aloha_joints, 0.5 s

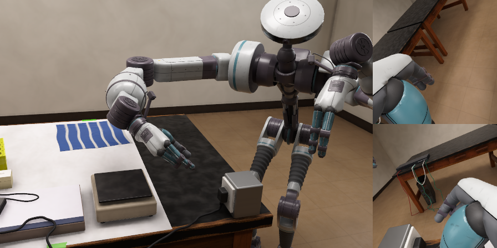R joints -55 133 87 79 148 -53 -7, 827 -107 170, -47 67 -58, 82 58 1, 38, tips 22 18 154, 21 97 155, 9 54 92. L joints 119 53 -53 109 66 -97 47, 763 255 302, 0 0 -100, -100 0 0, 119, tips 22 14 152, 30 -130 154, 6 -130 154. Torso joints 287. Camera 1767 359 693, -83 -42 -36, -47 88 4
[2.070, 0.917, -0.931, 1.906, 1.149, -1.697, 0.815, 1.00, 0.022, 0.014, 0.152, 0.030, -0.130, 0.154, 0.006, -0.130, 0.154, -0.964, 2.324, 1.526, 1.378, 2.590, -0.932, -0.113, 0.32, 0.022, 0.018, 0.154, 0.021, 0.097, 0.155, 0.009, 0.054, 0.092, 0.287]

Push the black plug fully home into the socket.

done
